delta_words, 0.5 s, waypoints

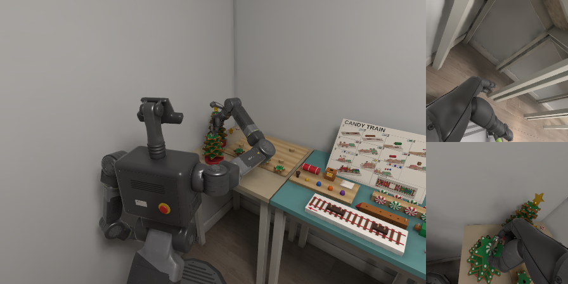R -33 622 1238, -33 93 -17, -32 6 94, 22, tips 15 19 125, 15 69 126, 6 44 65, -10 42 58, -22 42 52. L -187 1177 908, 85 22 -48, -39 -33 -86, 96, tips 15 12 123, 21 -106 124, 4 -106 125, -13 -107 122, -28 -104 102. Base. Camera 1670, -3 49 87, 100 6 0

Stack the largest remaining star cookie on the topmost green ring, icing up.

R right 79 down 4 near 23 cw 2 open 43t500471499i500532499m500500509r500499506l501498504 L right 0 B500500500
